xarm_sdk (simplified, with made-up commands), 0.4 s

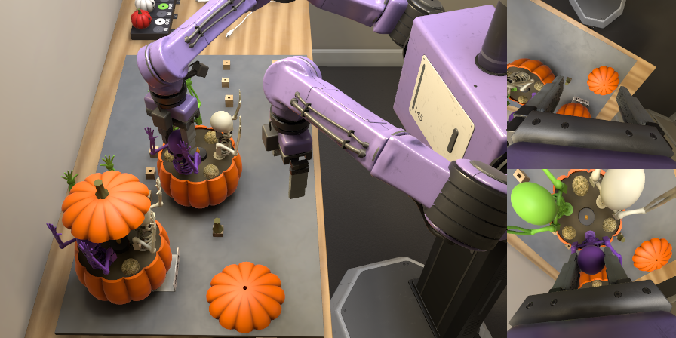R 599 -173 226, -2 -2 -100, -74 68 1, 43. L 421 17 293, 0 0 -100, 0 100 0, 94. Base. Camera 638 666 1100, -15 -63 -76, -97 25 -2
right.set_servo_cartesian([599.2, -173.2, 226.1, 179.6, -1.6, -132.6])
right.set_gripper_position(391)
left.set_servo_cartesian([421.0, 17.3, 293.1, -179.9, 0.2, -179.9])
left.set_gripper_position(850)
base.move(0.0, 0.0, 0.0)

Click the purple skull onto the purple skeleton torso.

right.set_servo_cartesian([601.7, -174.3, 223.9, 179.0, -1.8, -132.6])
right.set_gripper_position(273)
left.set_servo_cartesian([424.2, 16.4, 292.1, -180.0, 0.0, -179.9])
